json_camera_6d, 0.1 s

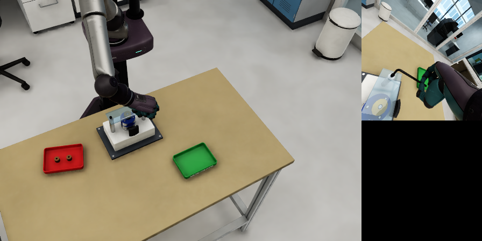R -122 -15 1341, 6 63 77, 98 -19 8, 0, tips 19 38 104, 19 52 107, 7 45 63, -10 43 56, -22 42 51. Base. Camera 1255, 5 -60 -80
{"arm": {"position": [-0.122, -0.015, 1.341], "rotation": [-0.198, -0.750, 0.632, 0.978, -0.190, 0.081], "gripper": 0.000, "thumb": [0.019, 0.038, 0.104], "index": [0.019, 0.052, 0.107], "middle": [0.007, 0.045, 0.063], "ring": [-0.010, 0.043, 0.056], "little": [-0.022, 0.042, 0.051]}, "base": [0.000, 0.000, 0.000]}

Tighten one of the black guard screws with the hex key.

{"arm": {"position": [-0.127, -0.013, 1.339], "rotation": [-0.120, -0.755, 0.644, 0.991, -0.129, 0.034], "gripper": 0.000, "thumb": [0.021, 0.049, 0.098], "index": [0.022, 0.042, 0.101], "middle": [0.007, 0.045, 0.063], "ring": [-0.010, 0.044, 0.056], "little": [-0.022, 0.042, 0.051]}, "base": [0.000, 0.000, 0.000]}
